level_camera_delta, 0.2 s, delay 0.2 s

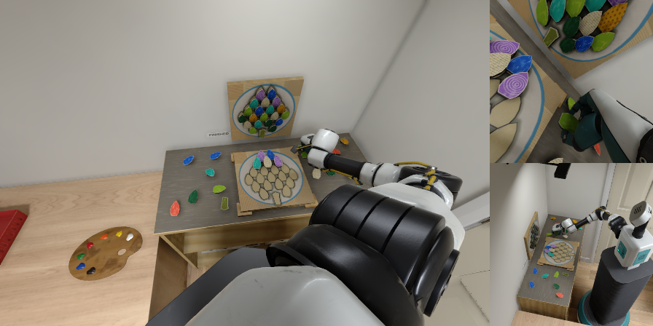R 278 682 584, 19 98 4, -19 -1 98, 18, tips 15 23 124, 15 69 125, 7 44 68, -10 41 61, -21 40 55. Base. Head -40 52. Camera 746, 0 79 61, 100 0 0

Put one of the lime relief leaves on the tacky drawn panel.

R408484470499441501485t500504499i500496499m500500500r500500500l500501500 B500500500 E500500
